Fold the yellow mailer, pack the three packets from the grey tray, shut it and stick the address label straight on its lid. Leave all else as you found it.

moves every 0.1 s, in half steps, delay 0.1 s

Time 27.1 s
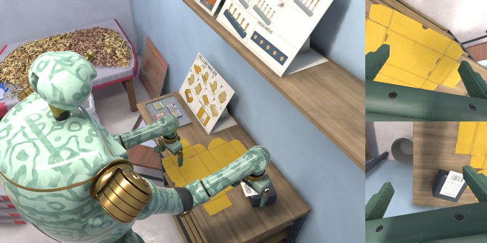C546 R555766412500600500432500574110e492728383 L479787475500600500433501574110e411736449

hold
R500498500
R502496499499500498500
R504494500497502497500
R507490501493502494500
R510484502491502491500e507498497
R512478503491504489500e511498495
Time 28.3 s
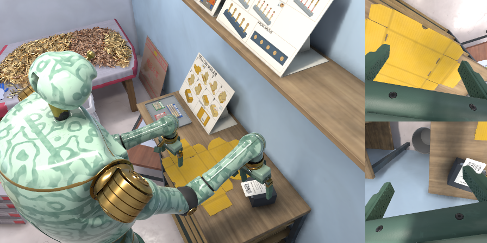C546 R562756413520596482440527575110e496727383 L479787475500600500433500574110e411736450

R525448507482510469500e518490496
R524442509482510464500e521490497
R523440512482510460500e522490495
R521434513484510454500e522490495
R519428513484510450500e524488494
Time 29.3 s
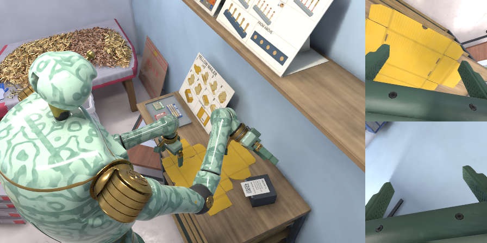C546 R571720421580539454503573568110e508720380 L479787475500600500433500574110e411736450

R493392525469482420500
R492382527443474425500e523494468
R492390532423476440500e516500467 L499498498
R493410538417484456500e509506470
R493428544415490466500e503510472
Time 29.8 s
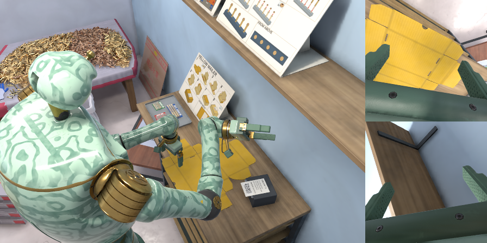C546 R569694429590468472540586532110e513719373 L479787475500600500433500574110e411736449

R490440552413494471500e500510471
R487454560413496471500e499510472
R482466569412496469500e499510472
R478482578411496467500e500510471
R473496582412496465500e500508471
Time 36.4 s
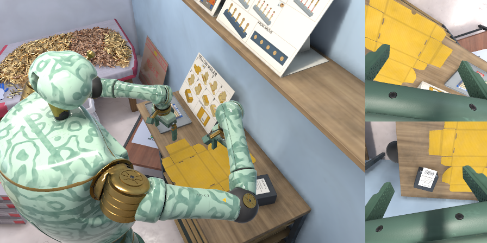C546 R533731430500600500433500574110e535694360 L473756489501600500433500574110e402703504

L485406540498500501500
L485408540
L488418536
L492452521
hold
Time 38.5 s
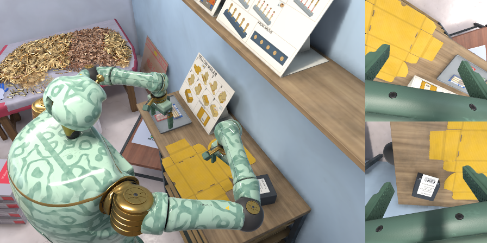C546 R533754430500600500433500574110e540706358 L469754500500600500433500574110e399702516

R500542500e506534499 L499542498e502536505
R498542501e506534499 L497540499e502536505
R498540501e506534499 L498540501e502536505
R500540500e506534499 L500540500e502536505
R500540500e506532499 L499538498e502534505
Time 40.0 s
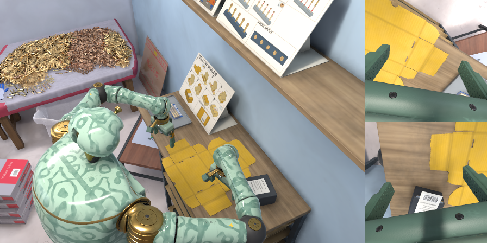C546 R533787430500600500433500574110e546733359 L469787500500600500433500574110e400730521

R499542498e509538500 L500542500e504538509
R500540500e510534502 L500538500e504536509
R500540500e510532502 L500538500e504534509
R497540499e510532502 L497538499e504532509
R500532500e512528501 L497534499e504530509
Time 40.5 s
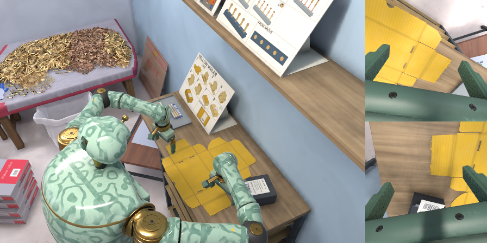C546 R533798430500600500433500574110e548742359 L469798500500600500433500574110e401740524

R499524498e512522501 L500524500e505524511
R499514498e509512500 L500516500e503514507
Re504502500 Le502502504
hold
hold
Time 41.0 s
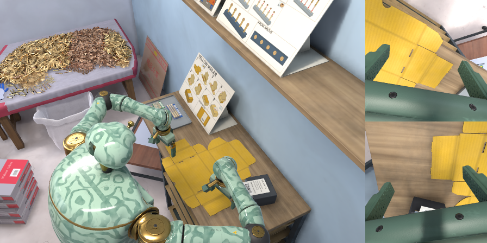C546 R533802430500600500433500574110e550744359 L469802500500600500433500574110e401742525

L499500498
hold
hold
B501506496
B504518486
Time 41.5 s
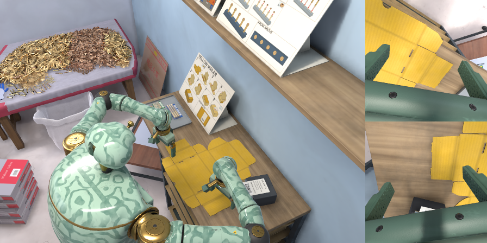C546 R533802430500600500433500574110e550744360 L469802500500600500433500574110e401742526

B508532475
R496500506500500500500 B511544466
B513553459
B515558455
B515558455
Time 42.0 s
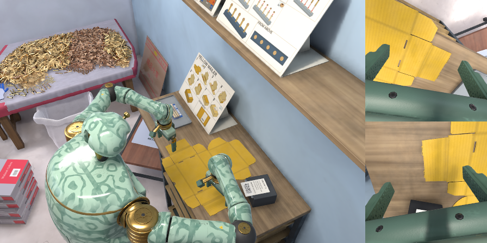C546 R527802436500600500442500581110e534745365 L471802513500600500441500581110e408742549

B514555458
B512547464
B509535473
B505521484
hold
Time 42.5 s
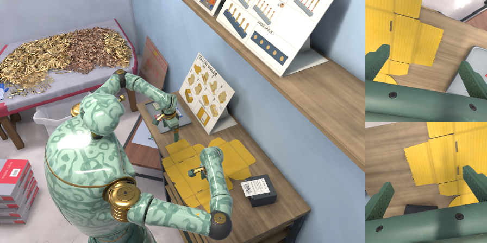C546 R521802444500600500453500588110e520745371 L475803528500600500452500588110e416742568

hold
hold
hold
hold
hold
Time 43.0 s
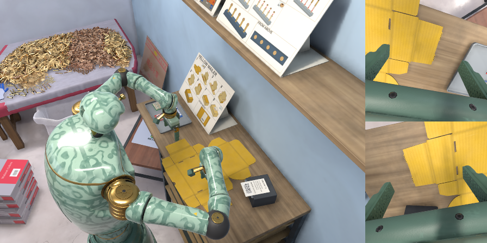C546 R521803444500600500453500588110e520745372 L476802528500600500453500588110e416742569

hold
R529528511497500499460 L529526511503500501460
R557556525497500497460 L558554522505500502460
R573572531495500498460 L573570527506500504460
R575572530496500495460 L574570529505500502460
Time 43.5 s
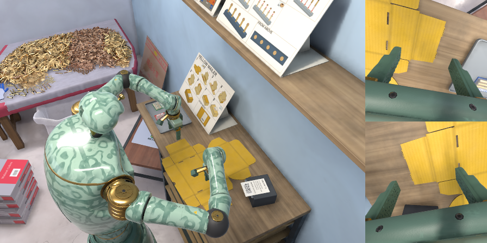C546 R528810447501600498453502588064e521750378 L483809531498600502453498588055e424748565

R570572530496500495460 L569570526507500501460
R563574529496500495465 L563574524507500501470
R556584528496500495500 L556582523507502501500
R546586525496500495500 L547584523506502499500
R526562515 L528560514
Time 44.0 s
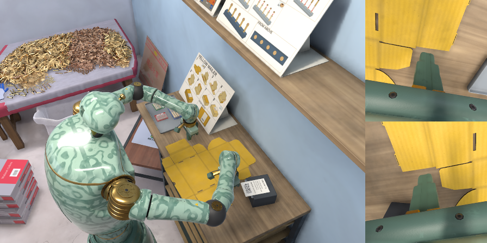C546 R545831455502600493453507588000e518761394 L500830537495600506453492588000e436759553

R509534505 L509534505
R500518500 L500518500
R498514501 L499514498
R500510500 L500510500
hold
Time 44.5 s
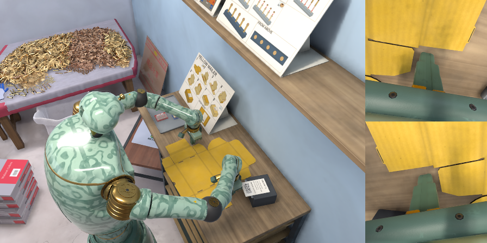C546 R547837456504600493453509588000e517764396 L503836538496600508453491588000e437762550

hold
R497506508 L505506491
R491502515 L508504483
R489502520 L510502478
R492502517 L510502483
L506502489
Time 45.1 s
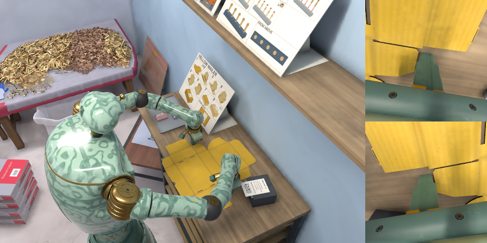C546 R546837458504600492453509588000e517764398 L504836536496600508453491588000e439762549

R496502506
R496500506 L502500495
R496498506 L502498495
R496494506 L502494495
R496488506 L501488493
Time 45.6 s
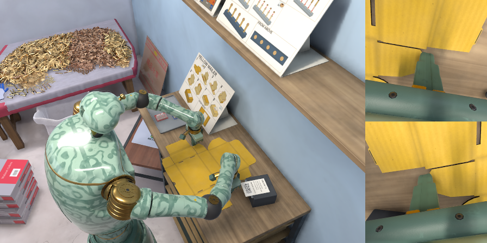C546 R546837459504600492453509588000e517764398 L504836536496600509453490588000e439762549

R494484507 L502484490
R493482510 L504482489
R492480512 L507480486
R489478516 L508478483
R488476518 L509476481
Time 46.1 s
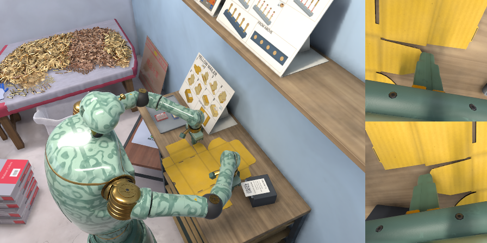C546 R546833460505600491453510588000e518762398 L505832535495599509453490588000e440760550

R487476521 L508476479
R485478524 L512476473
R484480527 L513478470
R481482530 L516482467
R480486533 L517486464495500498500
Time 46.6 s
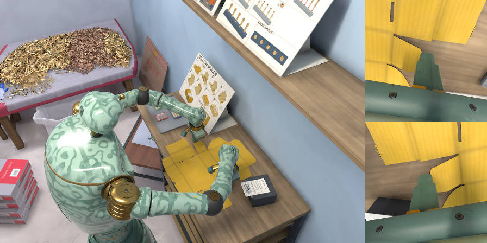C546 R544826463505599491453510588000e519758401 L506825532495599509453489588000e442756548

R479492536509498505500 L519494463489500496500
R480500535514498507500 L519502463486500493500
R484500533517500508500 L518508461483500492500
R481504532517500508500 L516506462485500491500
R481512532517500508500 L516514467485500491500
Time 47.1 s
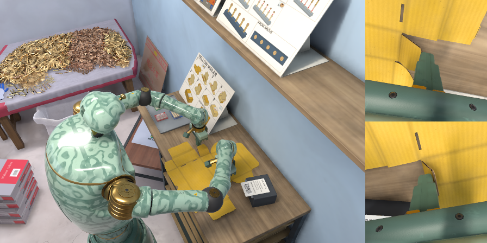C546 R539825472500600500453500588000e518760403 L511824523500600500453500588000e444757546

R482522530517500508500 L516524467483502490500
R489532525515500509500 L515538465483502490500
R495536518514500507500 L515550469486500493500
R492532517509500505500 L511534480491500495500
R489528516 L504538485
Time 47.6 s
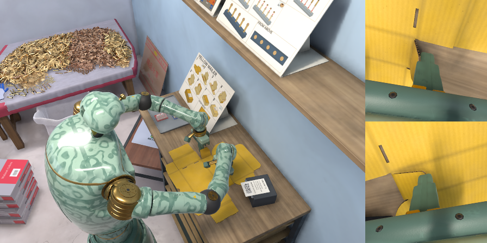C546 R536831478493599512453486587000e516765403 L515829516507599488453514587000e443762545

R496526511 L501544488
R502522504 L498550495
hold
R505504502 L505504502500500500510
L505504502501500502505
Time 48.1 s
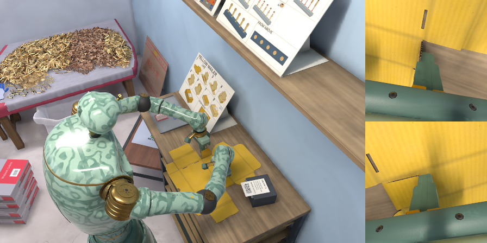C546 R534835480493599514453484587000e514767406 L516829515510598485454518587000e443764544

hold
hold
hold
R500498500494486496500
R498490501490472491500
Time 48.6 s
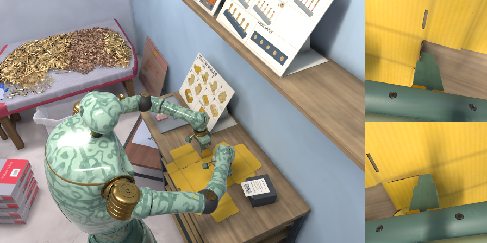C546 R534835480493599513453485587000e514767407 L517828515510598485454518587000e443763544

R497482503487464490500
R497480503490462491500
R498486501497456493500
R497492497503448497500
R496494495508444499500
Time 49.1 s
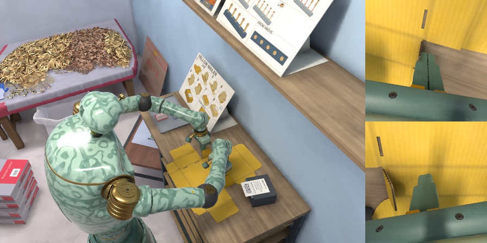C546 R533831481498600505424495565000e515765409 L517828515510598485454518587000e443763544

R496494495509444500500
R495494498509444500500
R495496498509442500540
R494504496507440497540
R496510495507438495540
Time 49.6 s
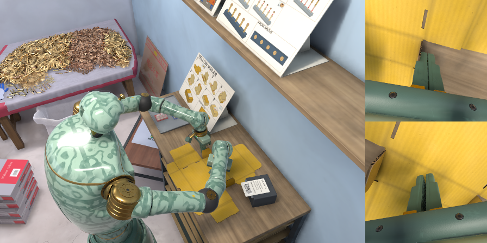C546 R532829480494599511402492518034e515767405 L517828515510598485454518587000e443763544

R495514498506438493540
R495514498506438493526
R495514498506436493500
R497514497506442493500
R497520499503462497500
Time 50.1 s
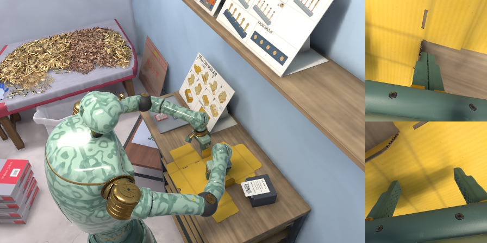C546 R531833479493599512408498462085e514770404 L517828515510598485454518587000e443763544

R499524498
R500522500 L499496503510500507500
R502518499 L498484505519498513500
L498474505524498515500
L498472505524498514500
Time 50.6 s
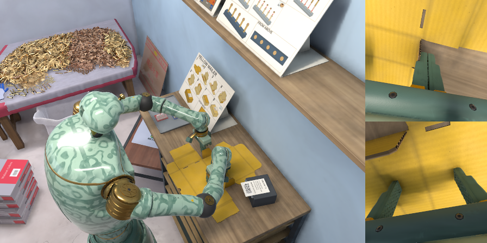C546 R531837479493599512413500452084e512772404 L516827515504600493453508588000e447760541

L508484492510500507500
L515500476495500498500
L518516470486500493500
L516524471485500491500
L514530476485500491500
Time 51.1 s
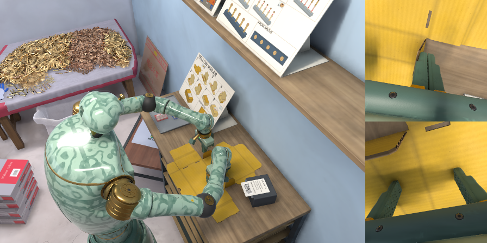C546 R531837479493599512413500452084e513772404 L519826511503600495452506588000e450760537

L513534479486500493500
L510534483491500495500
L509532485
L506526493
L503520497
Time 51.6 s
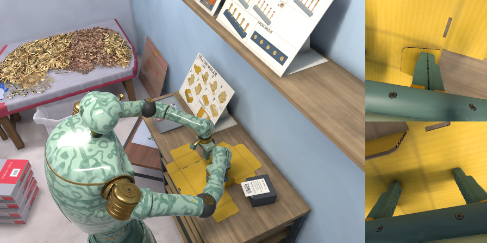C546 R531837479493599512413500452084e513772404 L522834506507599487452515587000e450766533

hold
R498512501 L500504504
R492512512 L493504514
R486512524 L487504525
R480512533 L482504534
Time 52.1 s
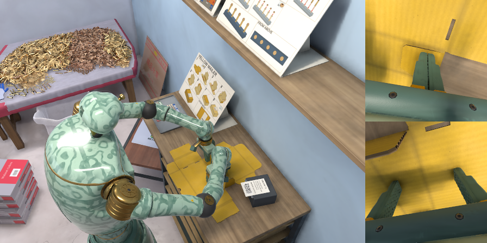C546 R530837480493599512413500452084e512771405 L521835506507599487452515587000e449766534

R477512537 L481504537
R479512536 L481504537
R479512531 L483504531
R484512523 L489502520
hold
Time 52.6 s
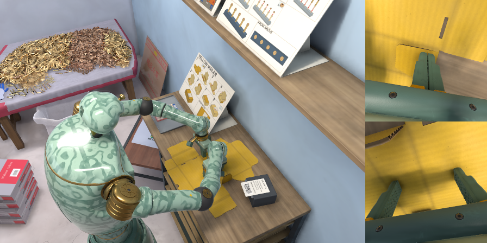C546 R526837487494599511412500452085e510771412 L517835515508599487452515587000e444766541

hold
hold
R496514502 L500476500
L500450500
L503432501
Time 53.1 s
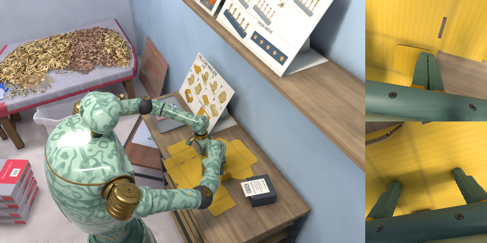C546 R526837488493599512412500452084e510772413 L516832516507599487452515587000e443764543

L498430496498502501500
L475448478498508501500e489470525
L449476459500518500500e480484529
L435492448501538502500
L434498444501558502500
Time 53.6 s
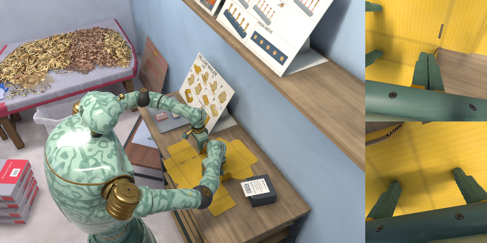C546 R526837488493599512412500452084e510771413 L511820512507599487458515589000e441758548

L435502443503568501500
L436508445503568501500
L436512445503568501500
L437514442501570502500
L437514442501568502500
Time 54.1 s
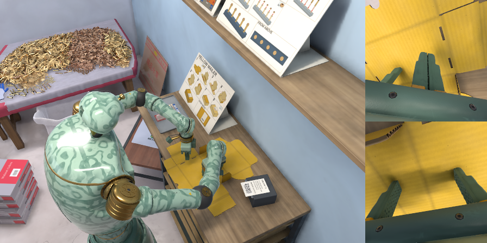C546 R526837488493599512412500452084e510771413 L494820497500599488513512598000e438761550

L437516442503568501500
L438522444503568501500
L442530449503568501500
L450548456503568501500
L460558465502564499500e495550469
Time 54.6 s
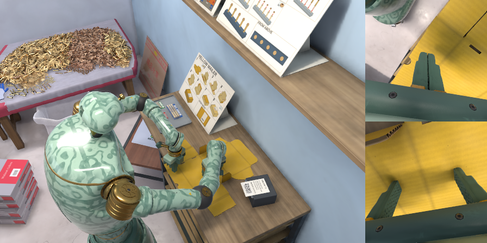C546 R526837488493599512412500452084e510771413 L476827481493600493572510568000e440768544

L477548482500540500500
L490532493
L500520500
L501514502
L501506502
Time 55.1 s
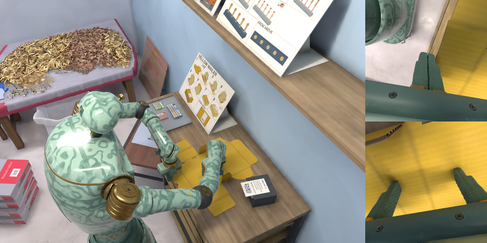C546 R526837488493599512412500452084e510771413 L472837478492600496587509549000e438774541

hold
hold
R496516502 L505500502
R496518502 L509498505
R496520502 L511498506
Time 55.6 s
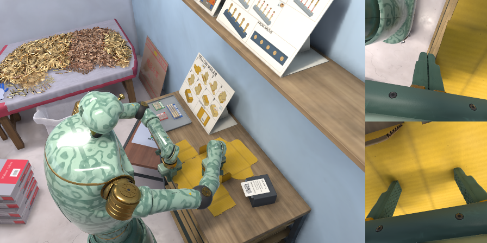C546 R526837488493599512412500452084e510771413 L473837478492600495586509549000e438774541

L512500508
L510500507
hold
L507498506
L507496506
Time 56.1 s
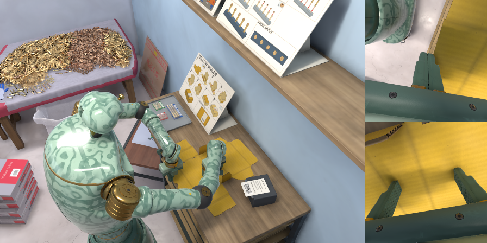C546 R526837489493599512412500452084e510771414 L474837478491599495586510549000e439774541

L509492505
L509488505
L511484506
L512482508
L514478507
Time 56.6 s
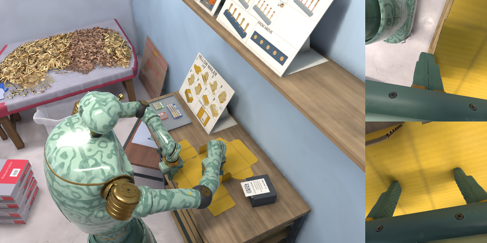C546 R526837489494599512412500452084e510771414 L474834479491599495586511549000e439773542

L517476508
L519474509
L522474510
L525472511
L528474514
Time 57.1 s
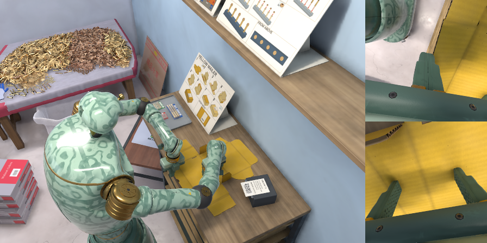C546 R526837489494599512412500452084e510771414 L476828480491599495587511549000e441768543

L531476517
L534478518502498495500
L537482519505498491500
L539488520507500486500
L540498522508500483500
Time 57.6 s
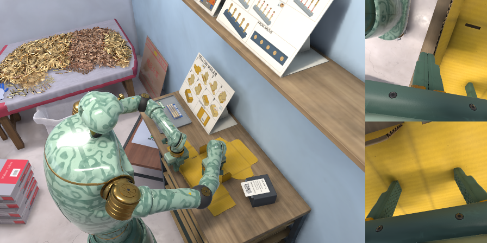C546 R526837489494599512412500452084e510771414 L483822484495600498587505549000e443763544

L543506523510500483500
L541516523510500483500
L538526522509500485500e493524494
L533534520509500485500
L528538518509500485500
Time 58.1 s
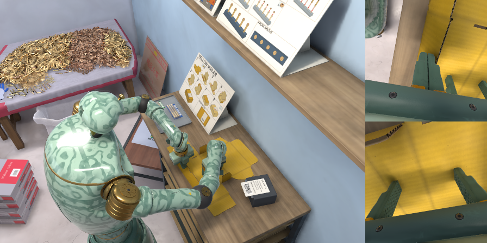C546 R526837489493599512412500452084e510771414 L493825489509599505587489549000e443766543

L524546515
L521546513
L512542508
L507542506
L504538505
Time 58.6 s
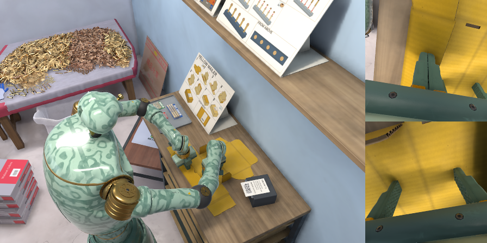C546 R526837489494599512412500452084e510771414 L496830491514599508586484549000e442769541

hold
hold
L502534504
L502532504499500503500
L501530502
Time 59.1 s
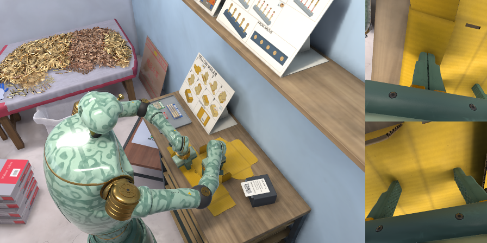C546 R526837489494599512412500452084e510771414 L497831492515599508586483549000e442770541

hold
hold
hold
hold
hold
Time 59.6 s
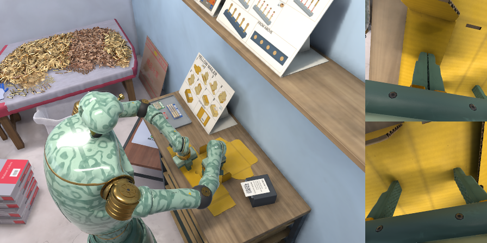C546 R526837489493599512412500452084e510771414 L497833492515598509586483549000e441771541

hold
L497520499
L497522499
hold
hold
L496526500
